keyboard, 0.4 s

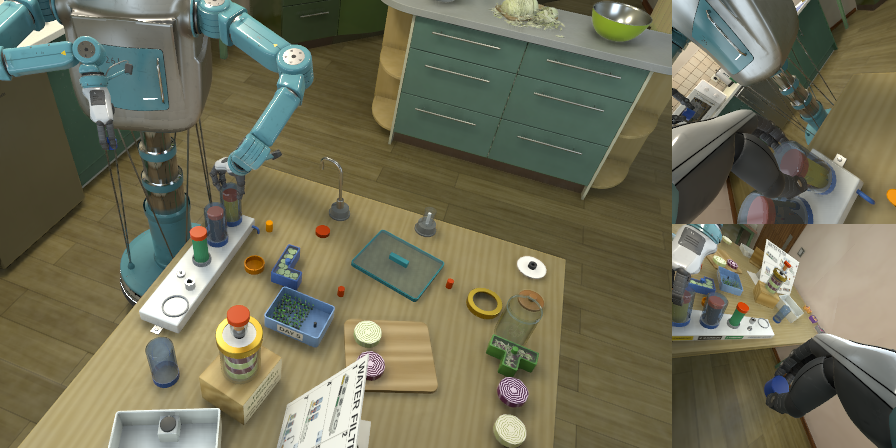R -510 866 1160, 0 100 0, 27 0 -96, 22, tips 15 25 124, 21 63 125, 4 62 125. L -203 990 1140, 0 100 0, 77 0 -63, 51, tips 16 -13 125, 22 -79 125, 4 -79 125. Base. Camera 1146, 6 69 72, 100 -9 0

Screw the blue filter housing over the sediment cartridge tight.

R> x15 thumb 1 0 -1 L> d1 e44 x15 middle 0 -1 1
